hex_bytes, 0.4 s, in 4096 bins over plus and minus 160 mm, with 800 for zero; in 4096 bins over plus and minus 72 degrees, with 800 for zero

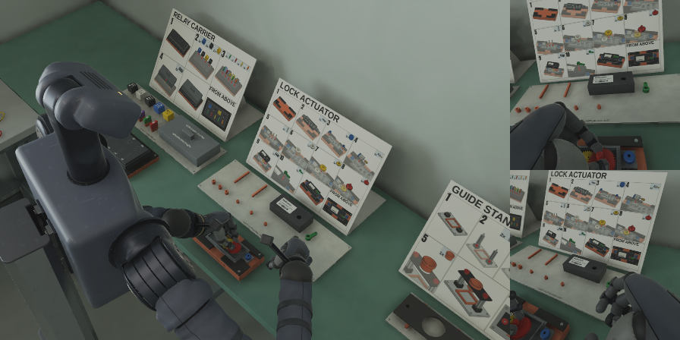R 48 1265 872, -46 81 36, 61 0 79, 15, tips 17 26 106, 17 68 108, 6 43 74, -10 40 66, -22 39 59. L -68 1310 947, 41 90 -15, -39 3 -92, 2, tips 15 -35 125, 16 -58 126, 6 -45 63, -10 -43 56, -22 -41 51. Camera 1388, 0 73 68, 100 1 0

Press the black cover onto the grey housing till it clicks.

800800800800800800D8F80080080080080080080080080080080080080080080080B7FF7EB800800800B247FE9058027FB6F080180181985E80281D84F7F880E837
